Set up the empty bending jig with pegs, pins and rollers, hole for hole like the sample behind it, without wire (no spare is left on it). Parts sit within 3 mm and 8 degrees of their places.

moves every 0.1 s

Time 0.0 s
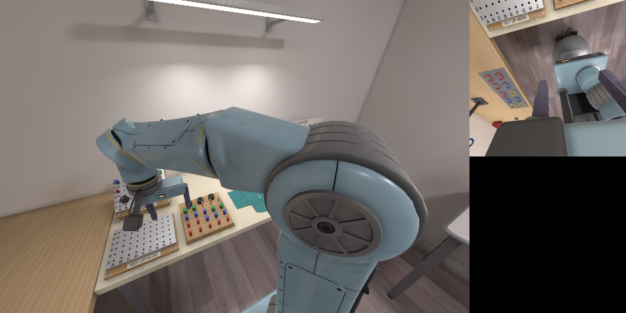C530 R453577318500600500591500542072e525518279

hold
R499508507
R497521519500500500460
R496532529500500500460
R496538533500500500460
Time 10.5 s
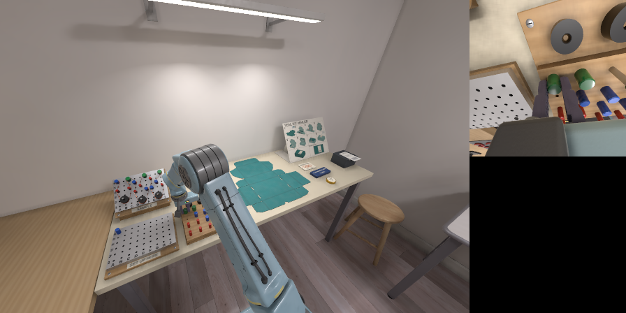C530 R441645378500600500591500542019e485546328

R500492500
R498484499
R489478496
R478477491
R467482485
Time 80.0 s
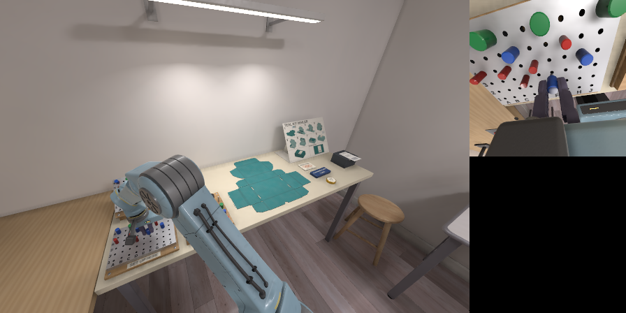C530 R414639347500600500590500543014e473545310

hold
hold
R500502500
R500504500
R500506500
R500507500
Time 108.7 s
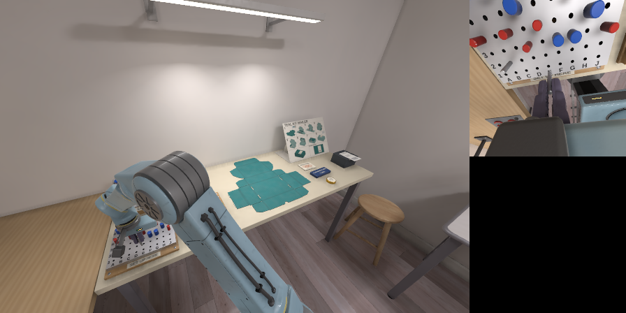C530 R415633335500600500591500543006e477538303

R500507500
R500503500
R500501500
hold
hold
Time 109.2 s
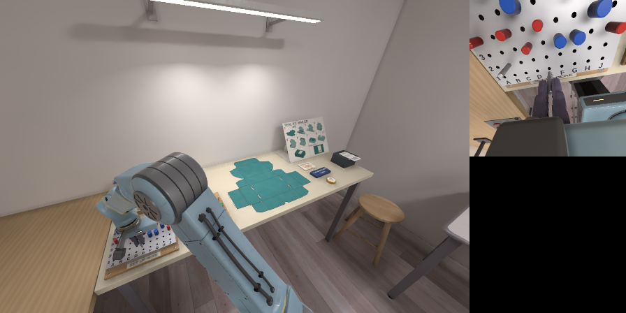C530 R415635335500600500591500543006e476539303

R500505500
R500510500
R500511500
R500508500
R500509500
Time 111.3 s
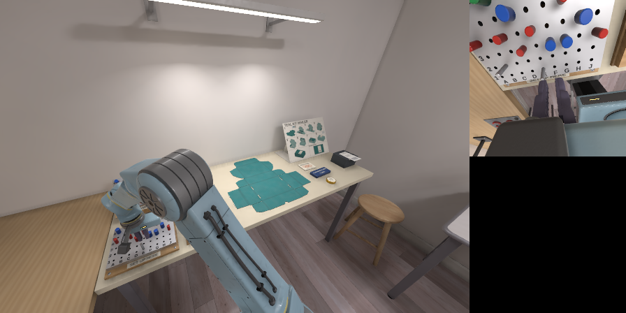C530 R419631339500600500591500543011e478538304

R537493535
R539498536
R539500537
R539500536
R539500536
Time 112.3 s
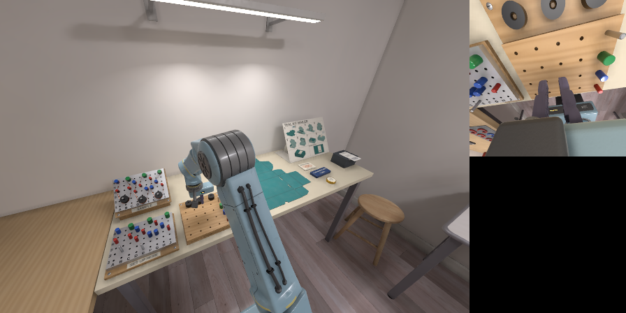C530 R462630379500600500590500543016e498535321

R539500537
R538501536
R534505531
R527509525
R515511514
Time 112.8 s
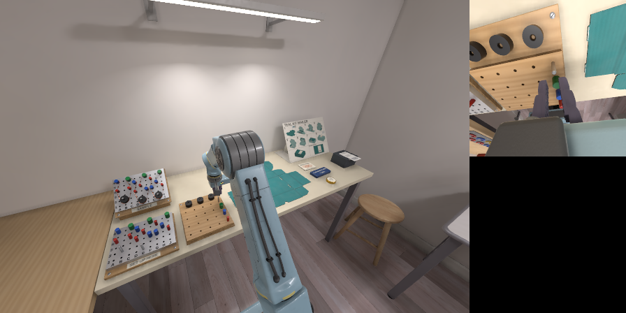C530 R480633396500600500590500543016e506538331

R505510504
R500506500
R500503500
hold
hold
hold
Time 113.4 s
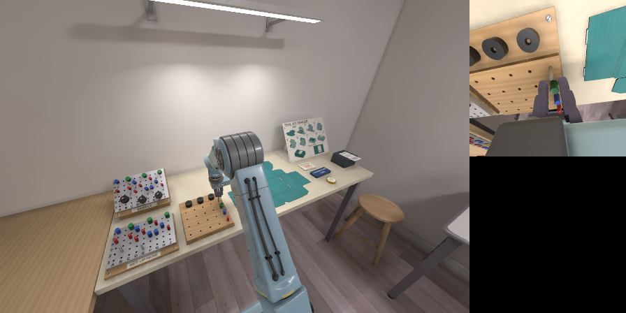C530 R480635397500600500590500543016e506540333

R500510500
R500518500
R500517500
R501511500500500500484
R501506500
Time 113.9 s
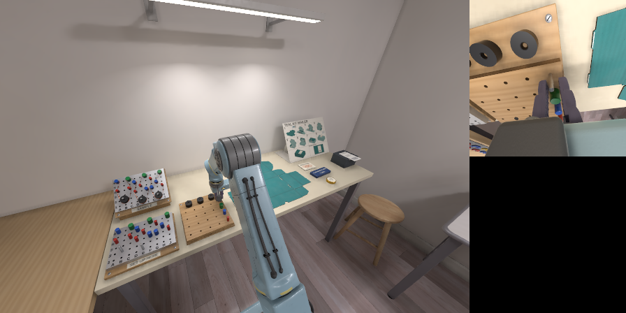C530 R480642397500600500590500543016e505542336

R501502501
hold
R500498500
R500491500
R499483499
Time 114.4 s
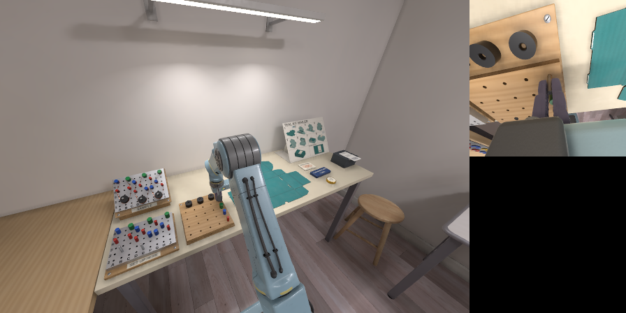C530 R480641397500600500591500542006e505542335

R492476491
R483472482
R474478472
R468489465
R464496461
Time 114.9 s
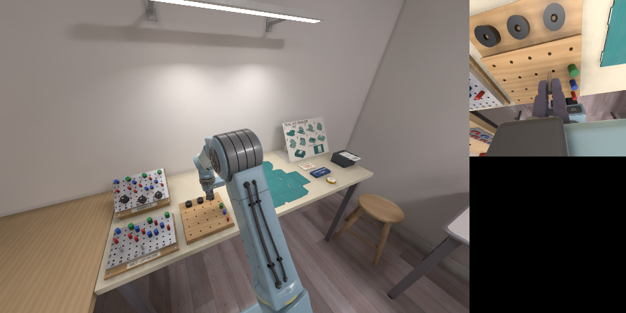C530 R470630385500600500591500543006e503535324

R464499460
R463500460
R463501460
R463500460
R463500461
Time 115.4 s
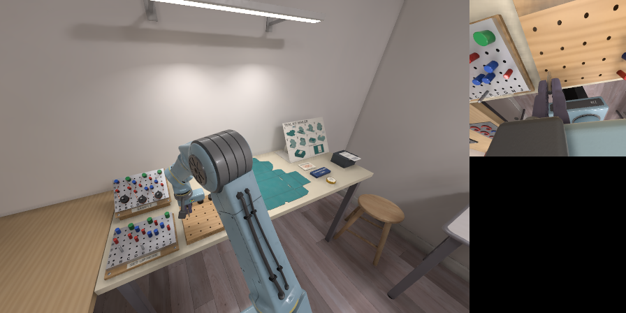C530 R450630363500600500591500543006e495532313

R463501461
R465502462
R469505466
R475508473
R486510485
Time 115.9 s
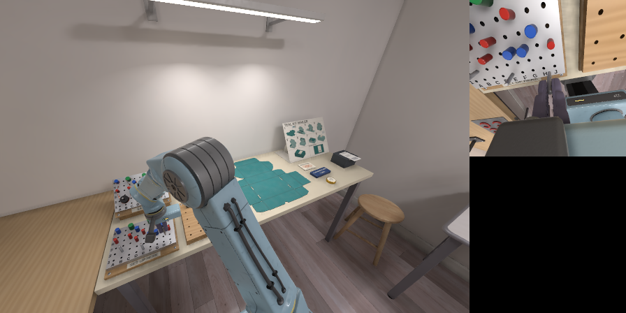C530 R432632344500600500591500543006e487533306

R495509495
R500507500
R500504500
hold
hold
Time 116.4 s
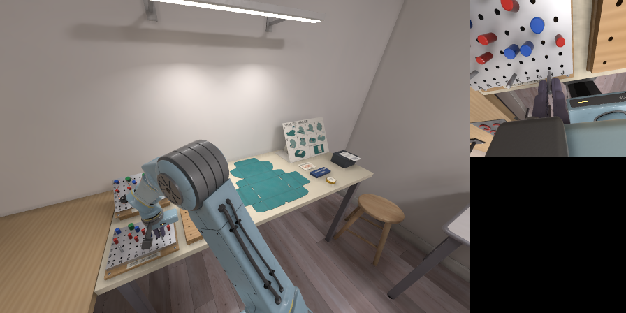C530 R431635342500600500591500543006e485534306

hold
R500505500
R500510500
R500511500
R500508500
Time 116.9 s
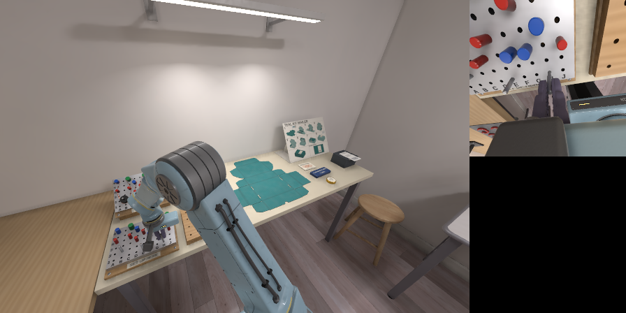C530 R431639342500600500590500543006e484535307

R500509500
R500510500
R501506500
hold
R500500500
hold
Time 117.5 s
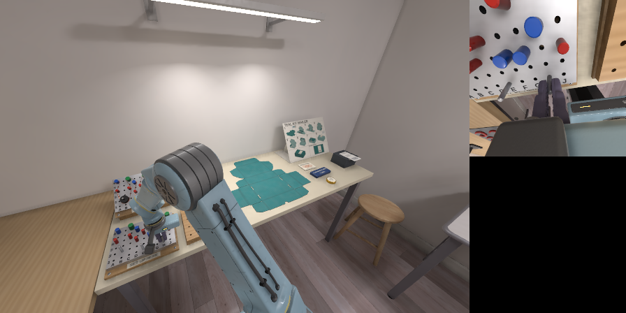C530 R431642342500600500590500543006e482537308

R500500500500500500510
R500500500500500500505
hold
hold
hold
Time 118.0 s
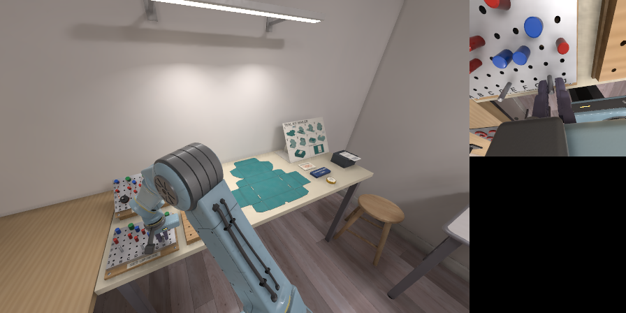C530 R431642342500600500590500543011e482537308

R499497500
R498493500
R499483499
R501475503
R504479522
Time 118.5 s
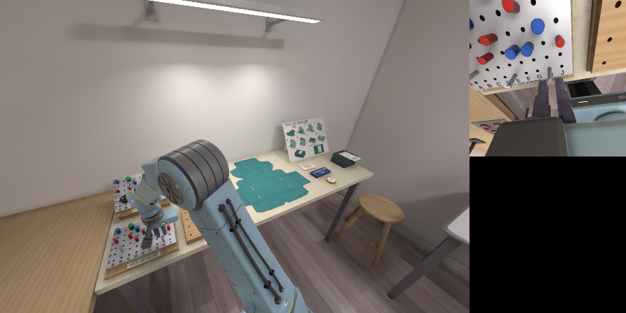C530 R431633344500600500590500543011e485534306

R506489542500500500535
R508497551
R508499551
R509500552
R509501552
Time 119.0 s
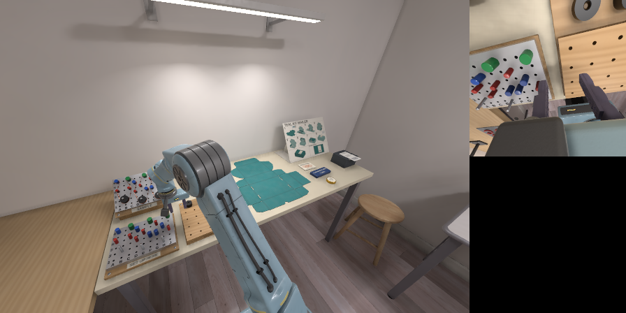C530 R435632372500600500590500543046e486540319

R508505551
R507511548
R506519536
R504526524
R501522511
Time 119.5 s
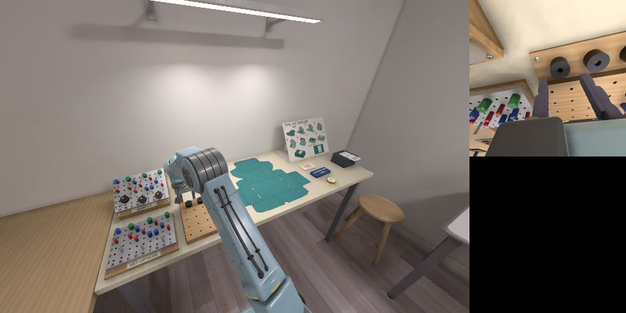C530 R438641392500600500590500543046e484552334

R500513503
R500506499
R500504499
hold
R500500500
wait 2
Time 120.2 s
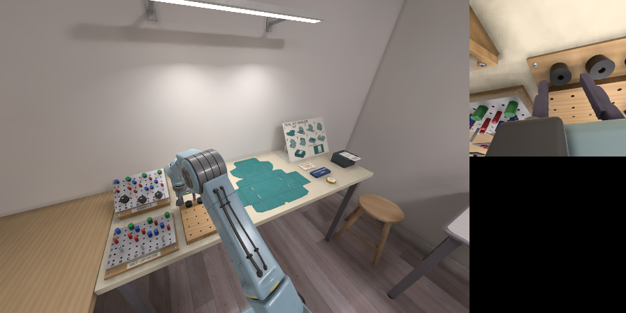C530 R438644392500600500591500542046e483553335

R500506500
R501511501
R501512501
R501510500500500500460
R502506500500500499460
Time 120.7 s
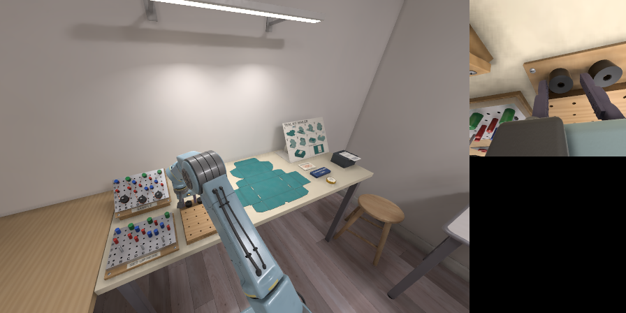C530 R438648392500600500591500542046e482555337

R502502501500500499460
R501500501500500500465
R501499501
R501494500
R499487499
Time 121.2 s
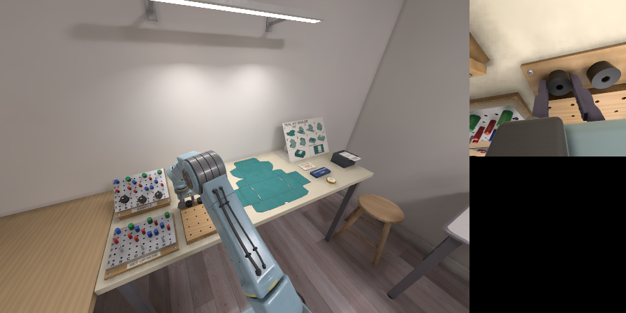C530 R439648392500600500591500542033e483555337

R497473497
R494462493
R487462482
R479468472
R472481464
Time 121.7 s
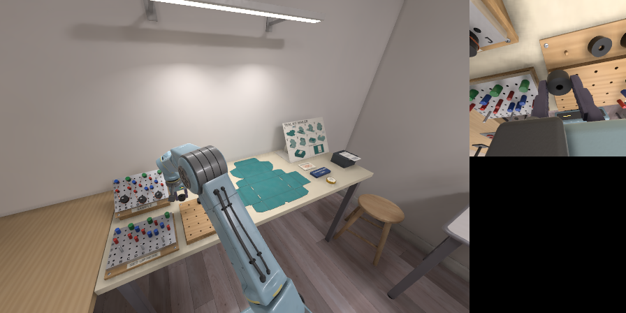C530 R433630385500600500591500543033e483547328

R470493461
R468498459
R468499459
R468500458
R468501458
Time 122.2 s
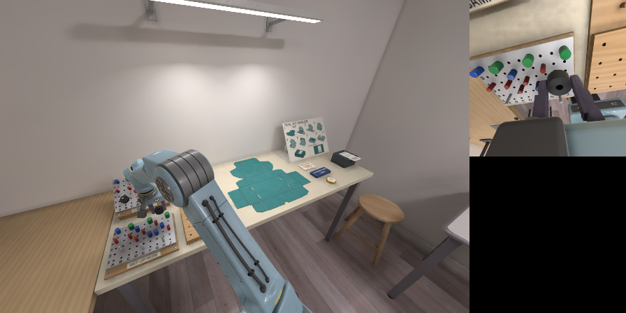C530 R416628362500600500591500542033e476545316

R468500459
R468500458
R468501458
R469502460
R472505464
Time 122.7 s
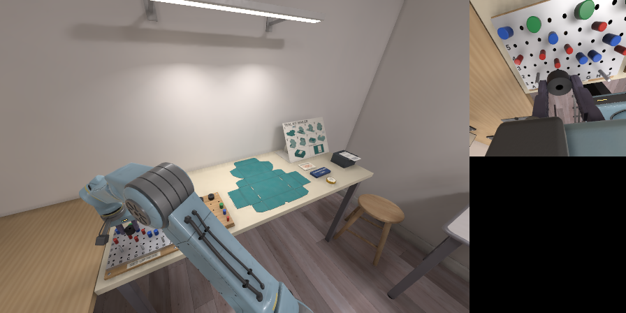C530 R399629339501600500591499542033e467547306

R479508472
R488510484
R496510495
R500506500
R500504500
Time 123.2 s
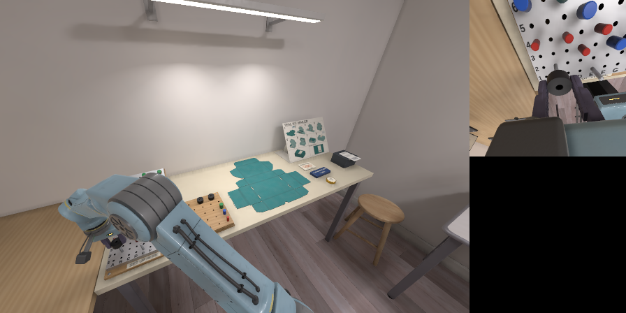C530 R393633331500600500591500542033e463550303

hold
hold
hold
R500501500
R500504500
R500507500
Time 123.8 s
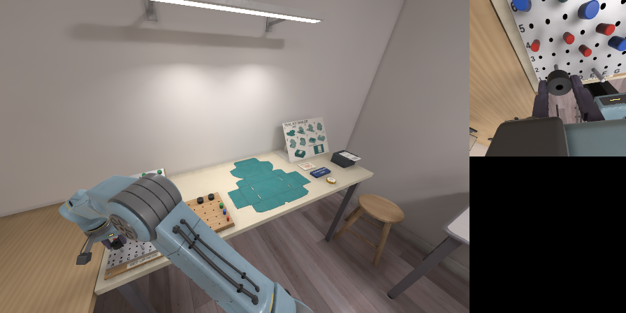C530 R393634331500600500591500542033e462551303

R500510500e496503497
R500515500
R500520500
R500518500
R500512499
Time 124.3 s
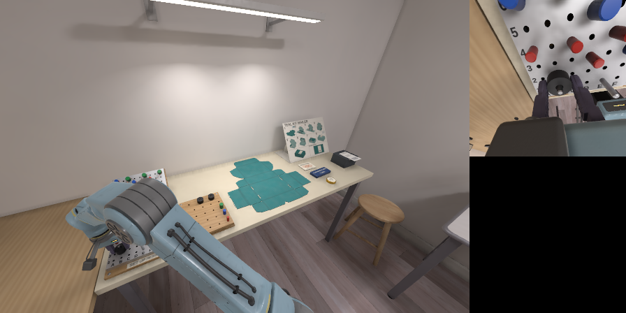C530 R393643331500600500591500542033e460554303

hold
R500501500
hold
hold
R500500500500500500510
R500500500500500500505
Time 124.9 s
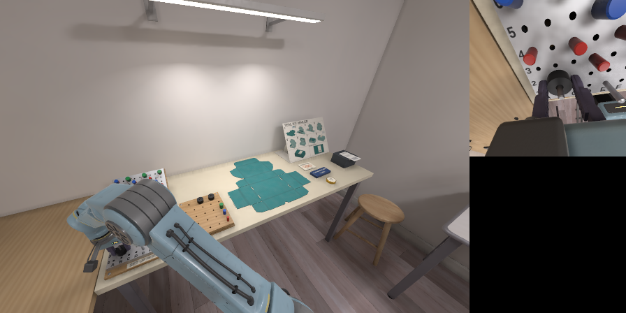C530 R393644331500600500591500542037e459554303

hold
hold
hold
hold
hold
hold
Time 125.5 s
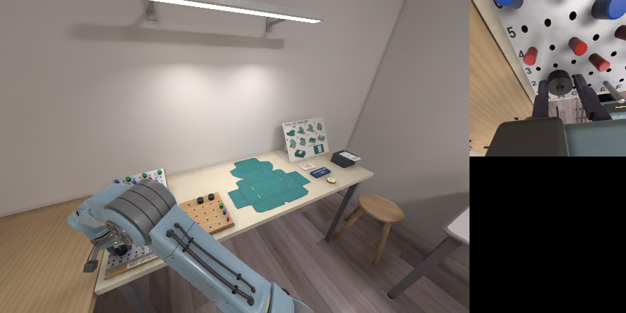C530 R393644331500600500591500542038e459554303

R499498500
R499496500
R499492500
R499487500
R504478504
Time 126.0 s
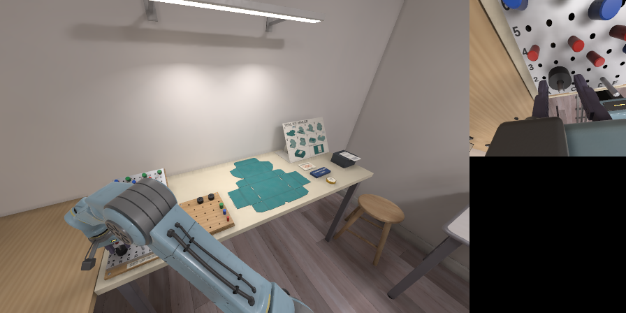C530 R392641331500600500591500542038e460553303

R511467512
R520467523500500500508
R529479532
R534492537
R535497539
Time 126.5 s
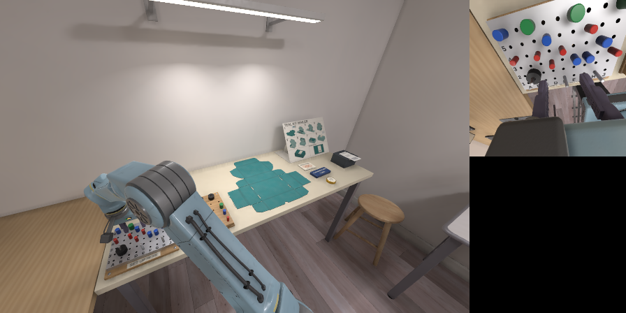C530 R403628342500600500590500543046e470545307

R535500540
R535500540
R536500540
R535500540
R535500540
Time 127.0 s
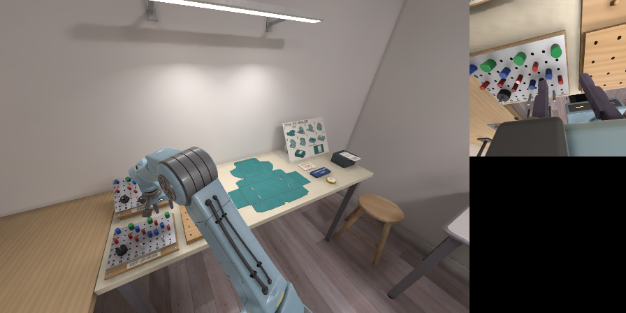C530 R424628367500600500590500543046e480543317

R536500540
R535500539
R535501539
R535506539
R533514537
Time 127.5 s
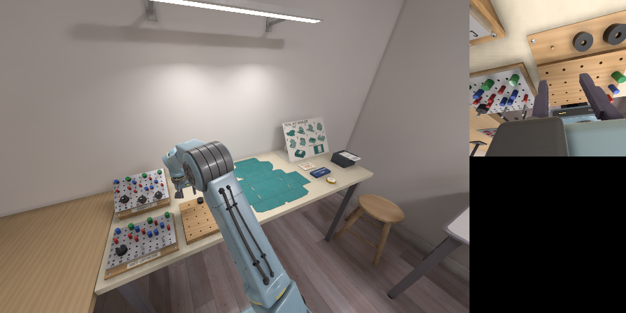C530 R444629389500600500590500543046e488545329

R526523530
R515531517
R507530508
R503519503
R501510500
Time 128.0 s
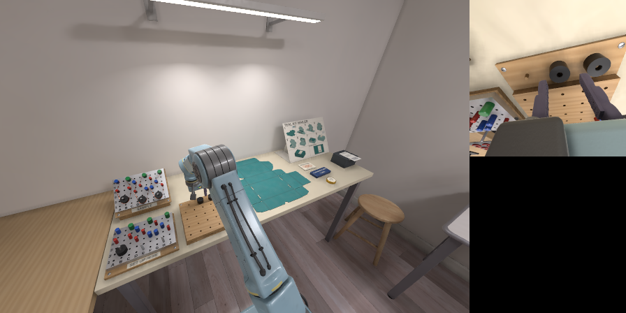C530 R452642398500600500590500543046e490551338

R499504500
R499502500
hold
hold
hold
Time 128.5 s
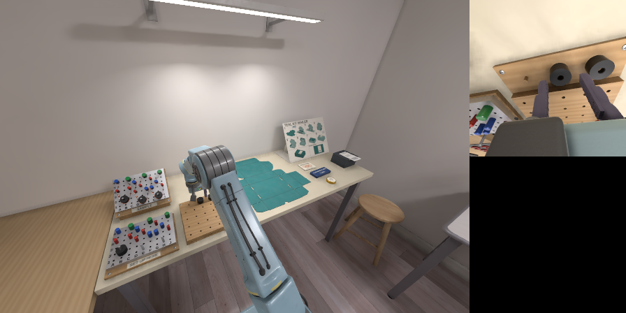C530 R452644398500600500590500543046e489552338

R501505500
R501511500
R501513500
R501510501500500500460
R502505501500500500460
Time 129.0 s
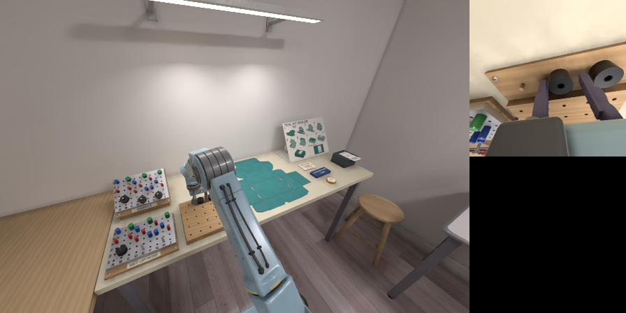C530 R452648398500600500591500542045e489554339

R502502501500500500460
R501500501500500500464
R501499501
R500494500
R500486499
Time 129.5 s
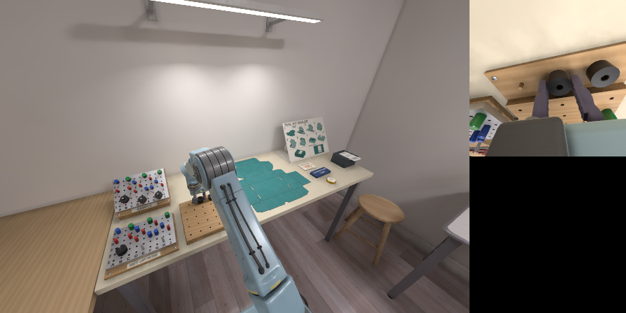C530 R453647399500600500591500542033e489553339

R498473497
R495463492
R488462481
R481468470
R475481461500500500500
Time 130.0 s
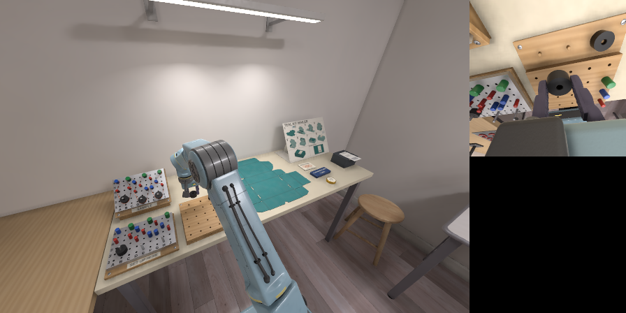C530 R448630391500600500591500543033e490544330

R473492457
R472498456
R472500456
R471501455
R471500456
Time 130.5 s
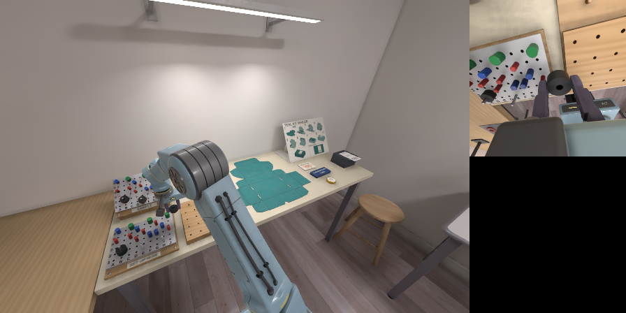C530 R431628364500600500591500542033e485539316

R471500455
R472500455
R472500456
R473501458
R476505463
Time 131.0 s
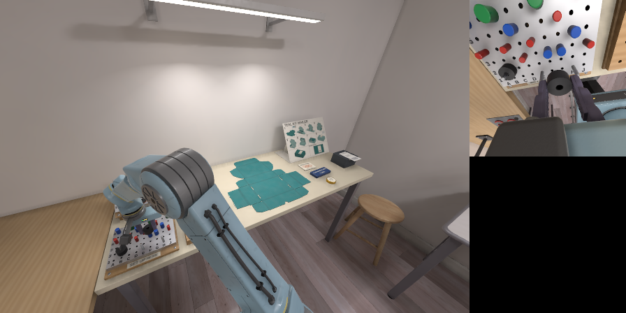C530 R417629342500600500591500542033e479538305

R480509469
R489510483
R497509495
R500507500
R500504500
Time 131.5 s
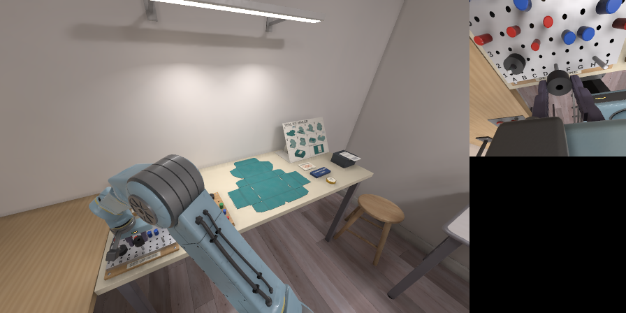C530 R412633333500600500591500542033e474540302

hold
hold
hold
R500502500
R500504500
R500507500
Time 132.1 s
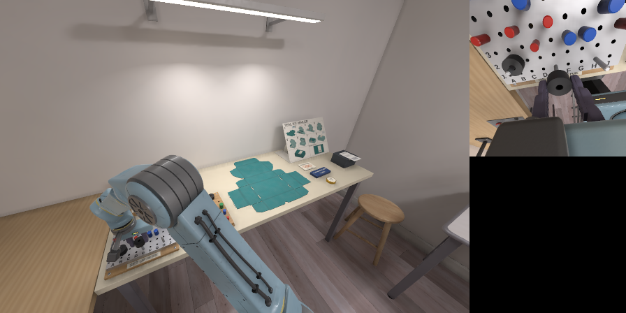C530 R412634333500600500591500542033e474540302

R500510500
R500516500
R500520500
R500518500
R500512500
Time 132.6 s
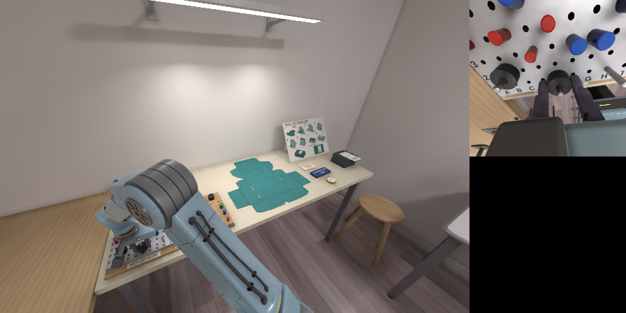C530 R412643333500600500591500542033e471543304

R500505500
hold
hold
R500500500500500500510
R500500500500500500505
hold
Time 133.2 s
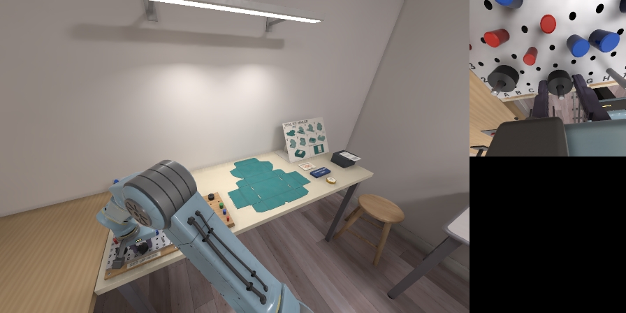C530 R412644333500600500591500542038e470544304

hold
R499499500
R499496499
R499491499
R499486500
R503478505
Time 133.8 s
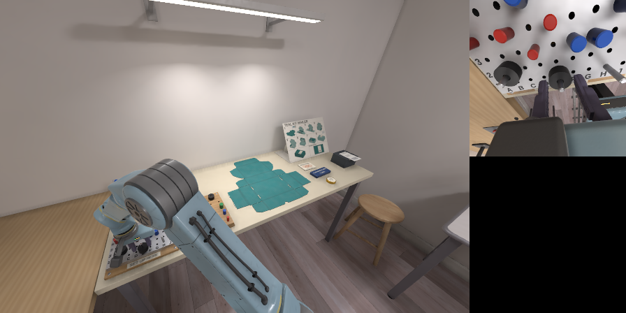C530 R411641333500600500591500542038e471542303

R510468513
R519467524500500500508
R526480534
R531491541
R533497543
